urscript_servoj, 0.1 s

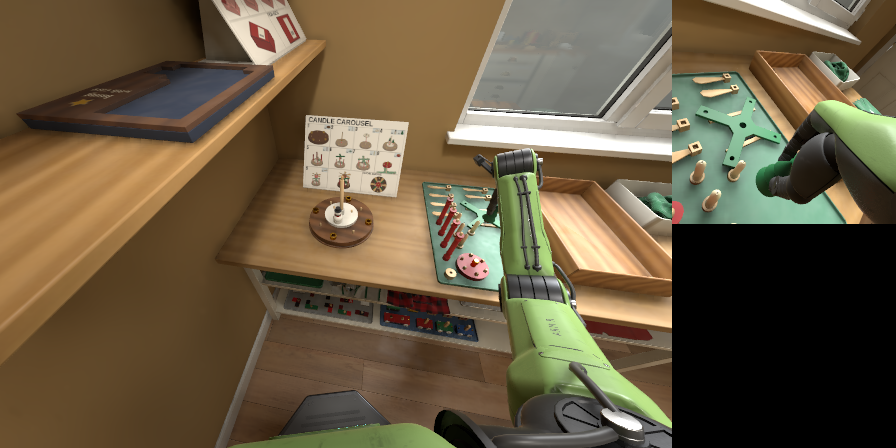R joints 41 38 75 -97 55, 576 -536 171, 6 1 -100, 27 -96 1, 7, tips 15 31 124, 15 62 126, 6 43 69, -10 41 61. Torso joints 668. Base. Camera 129 -8 642, 68 -6 -73, -9 -100 0
servoj([0.7206, 0.6616, 1.3102, -1.6858, 0.9532])
rq_move(237)
set_thumb([0.015, 0.031, 0.124])
set_index([0.015, 0.062, 0.126])
set_middle([0.006, 0.043, 0.069])
set_ring([-0.010, 0.041, 0.061])
set_torso([0.668])
set_base([0.000, 0.000, 0.0000])

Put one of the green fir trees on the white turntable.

servoj([0.7637, 0.6197, 1.3984, -1.7564, 0.8500])
rq_move(255)
set_thumb([0.015, 0.036, 0.123])
set_index([0.016, 0.058, 0.125])
set_base([0.000, 0.000, 0.0001])
